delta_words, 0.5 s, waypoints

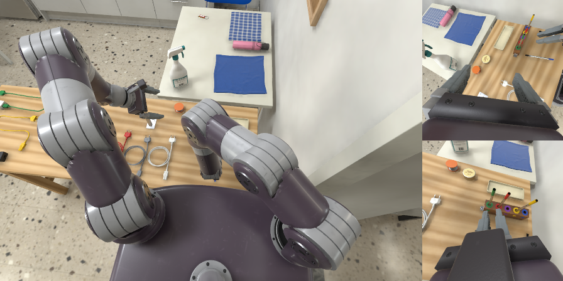R 17 831 410, 7 64 76, 94 -30 17, 17. L -211 696 514, 58 73 35, 20 30 -93, 94. Camera 984, 0 89 45, 100 0 0

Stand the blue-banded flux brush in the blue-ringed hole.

R right 8 down 16 near 57 tipnear 9 ccw 45 tipright 43 open 33 L right 0 tipaway 0
